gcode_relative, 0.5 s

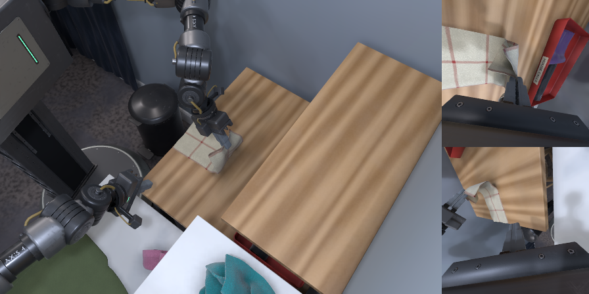R 483 -33 909, 13 66 -74, -14 -73 -67, 0. L 623 180 903, 50 -10 -86, 85 -17 51, 3. Base. Camera 857 -269 1842, -23 41 -88, 90 44 -3

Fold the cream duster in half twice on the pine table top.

T2 G91 G1 X6.0 Y-1.1 Z-6.5 A-0.1 B0.4 C0.0 S2.8
